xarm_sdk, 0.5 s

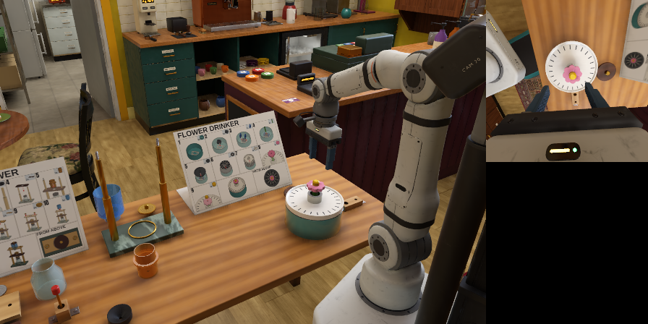R 381 -136 254, 0 0 -100, 95 -32 0, 70. Base. Camera -173 786 818, 61 -63 -48, -73 -69 -1
arm.set_servo_cartesian([381.2, -135.9, 253.8, 179.8, 0.2, 71.6])
arm.set_gripper_position(541)
base.move(0.0, 0.0, 0.0)

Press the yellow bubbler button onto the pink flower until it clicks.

arm.set_servo_cartesian([368.5, -131.8, 277.0, 179.8, 0.2, 71.5])
base.move(-0.1, 0.0, 0.0)
